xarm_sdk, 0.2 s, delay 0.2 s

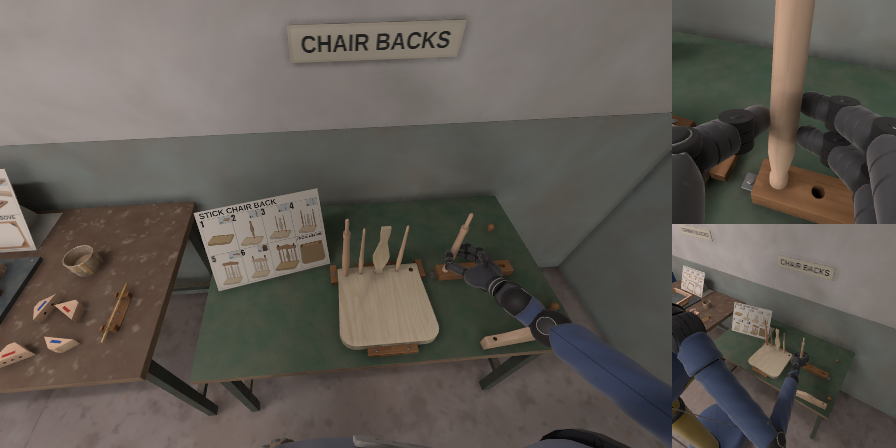R 725 -434 148, 89 27 -37, 29 -96 0, 20, tips 0 -22 176, 15 21 178, -15 21 178. Base. Camera 131 -12 997, 66 -2 -75, -3 -100 -1
arm.set_servo_cartesian([725.4, -434.2, 148.4, -179.7, -68.2, 16.4])
arm.set_gripper_position(114)
arm.move_thumb(0.0, -21.8, 176.4)
arm.move_index(15.2, 21.0, 177.9)
arm.move_middle(-15.2, 21.3, 177.7)
base.move(0.0, 0.0, 0.0)

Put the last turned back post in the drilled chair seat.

arm.set_servo_cartesian([725.0, -434.0, 159.1, -179.6, -68.2, 16.3])
arm.set_gripper_position(26)
arm.move_thumb(0.0, -14.1, 173.9)
arm.move_index(15.2, 14.9, 175.9)
arm.move_middle(-15.2, 16.7, 175.9)
